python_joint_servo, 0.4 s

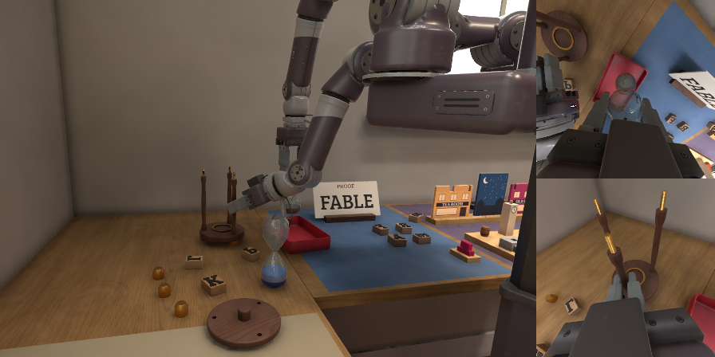R joints -56 88 14 59 41 -44 -14, 475 249 106, 79 36 -50, 41 -91 0, 12. L joints -18 52 14 92 -1 21 19, 458 65 191, 0 0 -100, 2 -100 0, 55. Torso joints 902. Base. Camera -255 704 365, 77 -60 -21, -61 -79 3
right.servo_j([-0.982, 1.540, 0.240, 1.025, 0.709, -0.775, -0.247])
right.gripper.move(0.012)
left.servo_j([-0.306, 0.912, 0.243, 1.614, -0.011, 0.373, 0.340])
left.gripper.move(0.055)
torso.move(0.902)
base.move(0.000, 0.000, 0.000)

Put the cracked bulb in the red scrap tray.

right.servo_j([-0.978, 1.545, 0.237, 1.019, 0.705, -0.768, -0.246])
right.gripper.move(0.000)
left.servo_j([-0.319, 0.937, 0.248, 1.597, -0.001, 0.358, 0.307])
left.gripper.move(0.053)
